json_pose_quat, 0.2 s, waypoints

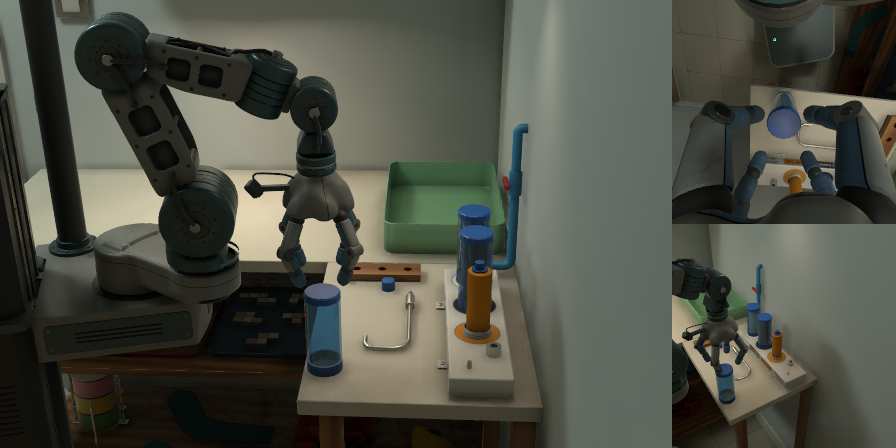R 347 -150 186, 1 0 -100, 81 58 1, 75, tips 0 -47 158, 47 0 157, 0 47 158, -47 0 158. Base. Camera 150 -1413 812, 16 90 -40, 98 -18 -3
{"arm": {"position": [0.347, -0.150, 0.186], "rotation": [0.004, 0.456, 0.890, 0.003], "gripper": 0.075, "thumb": [0.000, -0.047, 0.158], "index": [0.047, 0.000, 0.157], "middle": [0.000, 0.047, 0.158], "ring": [-0.047, 0.000, 0.158]}, "base": [0.000, 0.000, 0.000]}

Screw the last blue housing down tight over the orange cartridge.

{"arm": {"position": [0.346, -0.150, 0.176], "rotation": [0.000, 0.432, 0.902, 0.002], "index": [0.048, 0.000, 0.157], "ring": [-0.046, 0.000, 0.158]}}
